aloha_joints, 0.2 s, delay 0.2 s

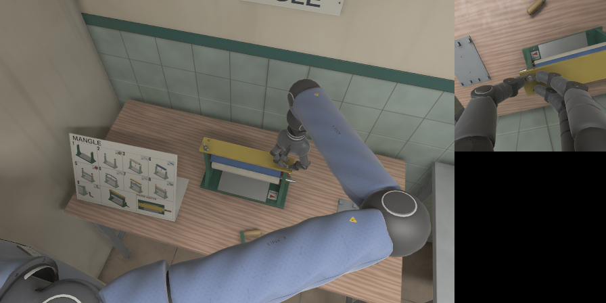R joints 93 56 -109 95 -74 0 53, 764 -465 1034, 0 0 -100, 26 97 0, 19, tips 0 -21 177, 15 20 178, -15 20 178. Torso joints 901. Base. Camera 104 -502 2125, 49 20 -85, 34 -94 -2
[1.630, 0.980, -1.897, 1.651, -1.289, 0.004, 0.932, 0.12, 0.000, -0.021, 0.177, 0.015, 0.020, 0.178, -0.015, 0.020, 0.178, 0.901, 0.000, 0.000, 0.000]

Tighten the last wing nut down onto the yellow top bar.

[1.652, 0.975, -1.931, 1.653, -1.272, 0.015, 1.037, 0.11, 0.000, -0.021, 0.176, 0.015, 0.019, 0.178, -0.015, 0.019, 0.178, 0.902, 0.000, 0.000, 0.000]
